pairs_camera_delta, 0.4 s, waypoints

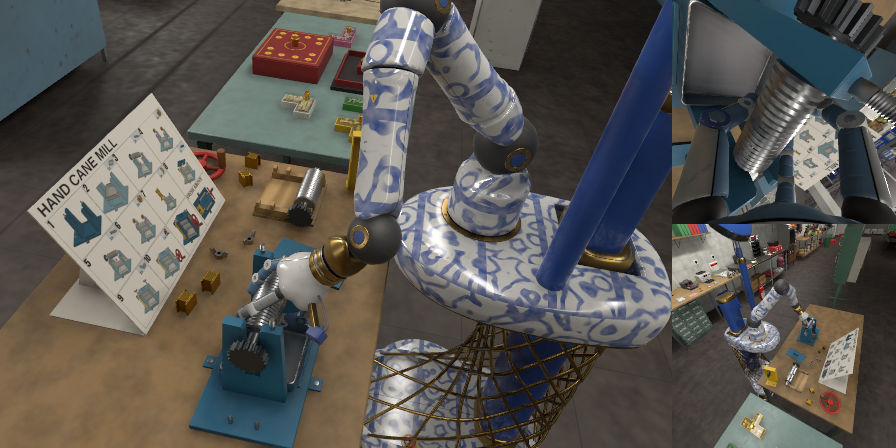R -123 134 841, -70 46 55, -69 -64 -34, 54, tips 0 -40 152, 27 19 149, -25 20 149. Base. Camera 807, 8 -76 -65

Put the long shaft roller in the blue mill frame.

position x=-2 y=+33 z=+28 rotation rx=-0.3 ry=+0.2 rz=-0.6 grip=-16 thumb thumb_x=+0 thumb_y=+24 thumb_z=-5 index index_x=-4 index_y=-12 index_z=-3 middle middle_x=+3 middle_y=-13 middle_z=-3 | base forward=+0 left=+0 turn_left=+0.0
